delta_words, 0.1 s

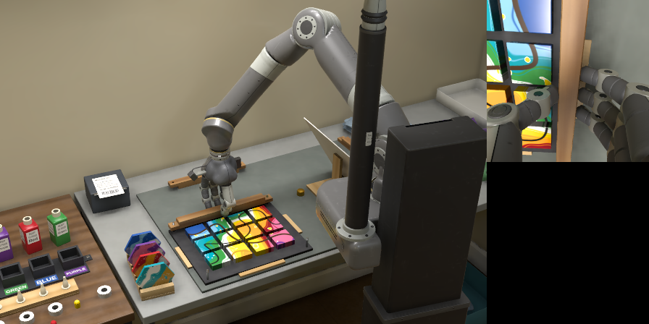R -76 1303 1865, 0 100 0, -46 0 89, 22, tips 0 -23 176, 30 22 178, 0 22 178, -30 22 178. Base. Camera 1363, 0 52 85, 100 1 0

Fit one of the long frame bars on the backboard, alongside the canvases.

R up 1 tipaway 0 open 3t500498500i500503500m500503500r500503500 B500500500
